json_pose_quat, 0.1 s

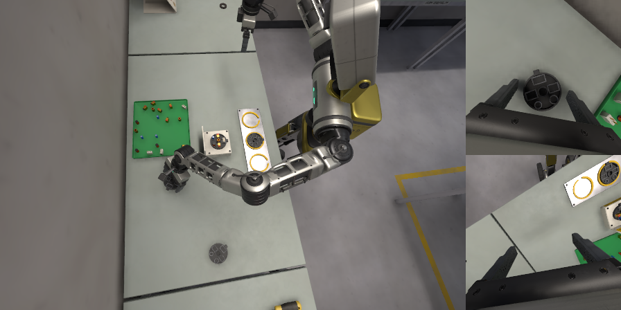R 392 -248 299, 0 0 -100, 0 100 0, 110. L 615 323 25, 31 27 -91, 66 -75 0, 96. Base. Camera 423 519 953, -6 -35 -93, -99 -12 10
{"right": {"position": [0.392, -0.248, 0.299], "rotation": [0.000, 0.001, 1.000, 0.001], "gripper": 0.110}, "left": {"position": [0.615, 0.323, 0.025], "rotation": [0.075, -0.914, -0.345, -0.199], "gripper": 0.096}, "base": [0.000, 0.000, 0.000]}

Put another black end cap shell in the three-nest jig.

{"left": {"position": [0.616, 0.324, 0.020]}}
